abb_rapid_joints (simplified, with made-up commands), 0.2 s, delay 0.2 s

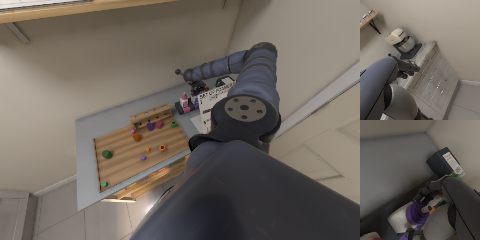R joints 75 86 -108 93 49 -72 119, 378 -638 124, -1 0 -100, -7 -100 0, 50, tips 15 14 124, 24 79 125, 6 79 126, -10 40 66, -22 39 59. L joints 47 110 -46 141 44 -56 78, 427 419 387, 32 11 -94, -88 -32 -34, 96, tips 15 12 123, 21 -106 124, 4 -106 125, -13 -107 122, -28 -104 102. Torso joints 852. Base. Head -54 55. Camera 90 -59 702, 34 -46 -82, -81 -59 0
T_ROB_R: MoveAbsJ [75.5,85.7,-107.8,93.1,48.8,-72.0,119.1], v10, fine, tool0;
T_ROB_R: g_MoveTo 50.2;
T_ROB_R: Set_thumb [15.3,14.1,124.1];
T_ROB_R: Set_index [23.6,79.5,125.4];
T_ROB_R: Set_middle [5.9,79.1,125.8];
T_ROB_R: Set_ring [-9.9,40.1,65.9];
T_ROB_R: Set_little [-21.6,39.0,59.2];
T_ROB_L: MoveAbsJ [46.6,109.9,-46.5,140.9,43.7,-56.0,78.3], v10, fine, tool0;
T_ROB_L: g_MoveTo 96.0;
T_ROB_L: Set_thumb [15.1,12.0,123.1];
T_ROB_L: Set_index [21.1,-105.7,124.2];
T_ROB_L: Set_middle [4.0,-106.2,125.3];
T_ROB_L: Set_ring [-12.5,-106.9,121.5];
T_ROB_L: Set_little [-28.1,-104.4,102.2];
Set_torso [851.8];
Set_base [0.0,0.0,0.0];
Set_head [-54.0,55.0];

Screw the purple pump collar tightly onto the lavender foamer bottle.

T_ROB_R: MoveAbsJ [75.5,85.7,-107.7,93.1,48.9,-72.1,119.2], v10, fine, tool0;
T_ROB_R: g_MoveTo 35.0;
T_ROB_R: Set_thumb [15.3,25.1,124.1];
T_ROB_R: Set_index [23.6,68.5,125.4];
T_ROB_R: Set_middle [5.9,68.1,124.8];
T_ROB_R: Set_ring [-9.9,40.0,65.9];
T_ROB_R: Set_little [-21.1,39.3,58.4];
T_ROB_L: MoveAbsJ [46.7,110.0,-46.5,141.0,43.7,-55.9,78.4], v10, fine, tool0;
Set_head [-53.9,55.0];
